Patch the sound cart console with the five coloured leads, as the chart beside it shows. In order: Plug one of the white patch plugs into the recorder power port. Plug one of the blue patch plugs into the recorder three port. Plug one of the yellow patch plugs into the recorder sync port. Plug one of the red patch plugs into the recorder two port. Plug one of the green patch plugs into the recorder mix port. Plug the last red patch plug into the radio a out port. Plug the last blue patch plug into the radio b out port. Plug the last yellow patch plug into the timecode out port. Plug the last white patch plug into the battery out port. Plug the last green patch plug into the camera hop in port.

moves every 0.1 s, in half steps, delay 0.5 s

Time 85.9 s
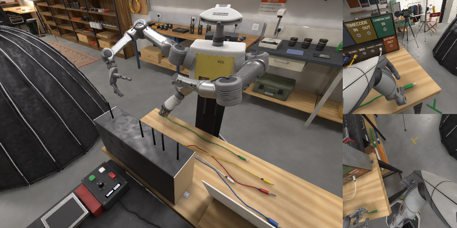C541 R418642492581547465443577470104t509490633i525612635m507613635r489613631e445576584 L481674461469591526564500577013t516470622i518428623m507453580r489457571e554595399

L502506502
L502502500
L502500500
Li500501501
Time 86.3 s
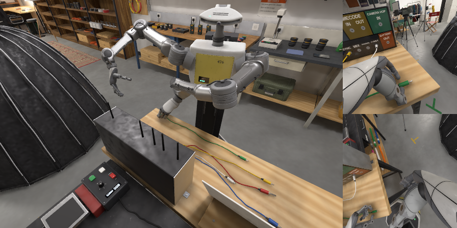C541 R419642492581547465443577470104t509490633i525612635m507613635r489613631e445576584 L479680462469591526564500577013t516470622i518428623m507453580r489457571e552600400

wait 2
L502500502t500499500i500501500
Lt501496500i501504500
L502498502i501505500
L502498502t500496500
Lt501496500i500505500
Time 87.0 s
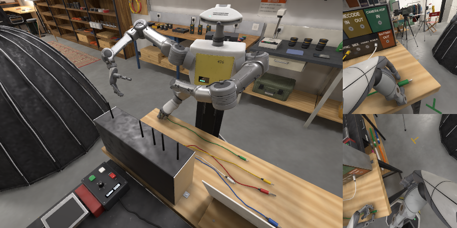C541 R418642492581547465443577470104t509490633i525612635m507613635r489613631e445576584 L479681462468591526564500577012t516470622i518429624m507453580r489457571e552601401

Lt501496500i500505500
Lt500496500i500505500
Lt501496500i501505500
Lt500496498i501505497m500500499r500500499
L502498502t501490496i502511494m500500497r500500497
